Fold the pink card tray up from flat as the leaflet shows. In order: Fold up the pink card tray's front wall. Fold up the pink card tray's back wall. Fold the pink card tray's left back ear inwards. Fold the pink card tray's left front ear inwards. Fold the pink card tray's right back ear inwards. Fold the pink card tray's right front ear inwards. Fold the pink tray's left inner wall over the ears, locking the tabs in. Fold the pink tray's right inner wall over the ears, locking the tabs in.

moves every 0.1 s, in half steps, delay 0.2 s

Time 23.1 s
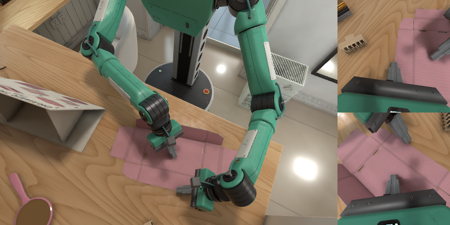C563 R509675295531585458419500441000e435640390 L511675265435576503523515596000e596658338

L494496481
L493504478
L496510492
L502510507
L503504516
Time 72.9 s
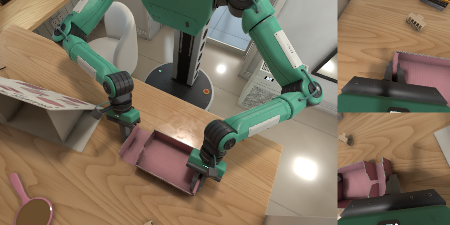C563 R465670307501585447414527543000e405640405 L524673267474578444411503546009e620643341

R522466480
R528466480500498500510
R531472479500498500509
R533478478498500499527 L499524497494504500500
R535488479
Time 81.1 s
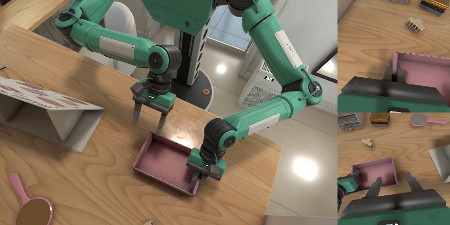C563 R486640308475582448410500543070e426614388 L524672267472576441410501544010e621643342

hold
R499500496
hold
hold
R501500498
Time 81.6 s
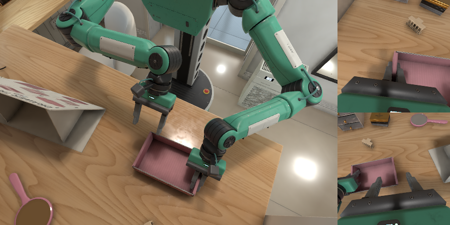C563 R486640307475582448410500543070e426614388 L524673267473576441410501543010e621643342

hold
hold
R501500498
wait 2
L500526500493500502500
L499504502496500499516
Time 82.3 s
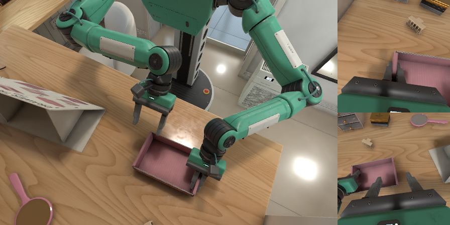C563 R487640307475582448410500543070e426614388 L524673267473576441410501544009e621643342

L497496501496500499500
L497490501494500500509
L501474509497500501500
L506448519502500501511
L511424527507500498500
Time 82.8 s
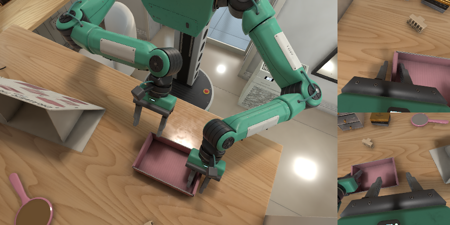C563 R487640306475582448410500543070e426614388 L524672267475578442410503543033e620643341

L514414533510502497515
L519410543510500497500
L524414553505500498511e520460499
L527422556503500499500
L524432553
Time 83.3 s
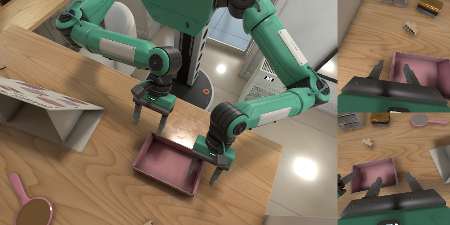C563 R487640307475582448410500543070e426614388 L527654274476582447410502544059e622636340

L514456537
L507480517
hold
hold
hold
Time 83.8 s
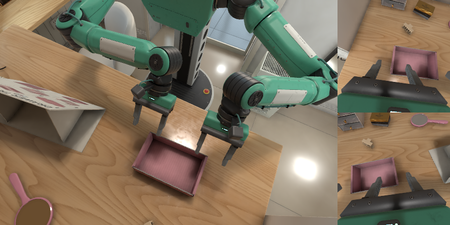C563 R487640307475582448410500543070e426614388 L532640284476582448410501544070e627629341

hold
L499498504
hold
hold
hold
